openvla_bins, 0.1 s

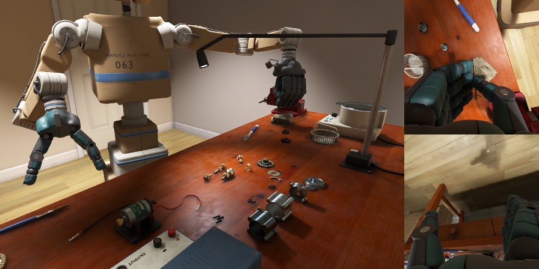R -405 104 770, 21 97 -7, 87 -16 46, 156, tips 0 -96 181, 43 93 184, 14 93 184, -14 93 184, -43 93 184. L 359 -144 1109, -3 99 16, -43 -16 89, 0, tips 0 12 180, 43 -8 183, 14 -8 183, -14 -8 183, -43 -8 183. Camera 1094, 0 -94 -33

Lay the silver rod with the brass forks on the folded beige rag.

128 128 128 128 128 128 255 128 128 128 128 128 128 128 128 128 128 128 128 128 128 128 128 129 129 128 128 129 0 128 128 128 128 128 128 128 128 128 128 128 128 128 128 128
